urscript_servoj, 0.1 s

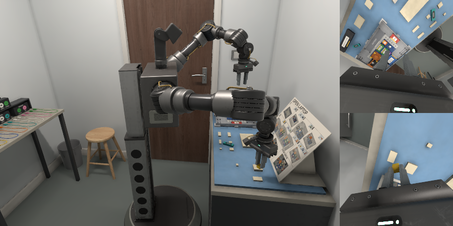R joints 106 46 -119 108 -70 5 -56, 493 -345 888, 0 0 -100, -45 89 0, 17. L joints 133 15 -121 92 -71 41 94, 537 160 1123, 0 1 -100, -93 -37 -1, 38. Torso joints 699. Base. Camera 116 -1149 1509, -2 92 -40, 100 1 -4
servoj([1.8560, 0.8001, -2.0776, 1.8904, -1.2242, 0.0954, -0.9795]) # right
rq_move(216) # right
servoj([2.3270, 0.2577, -2.1151, 1.6072, -1.2376, 0.7088, 1.6397]) # left
rq_move(168) # left
set_torso([0.699])
set_base([0.000, 0.000, 0.0000])

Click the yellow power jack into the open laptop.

servoj([1.8562, 0.7969, -2.0771, 1.8905, -1.2254, 0.0958, -0.9764]) # right
rq_move(230) # right
servoj([2.3266, 0.2606, -2.1161, 1.6079, -1.2369, 0.7081, 1.6378]) # left
set_base([0.000, 0.000, 0.0297])
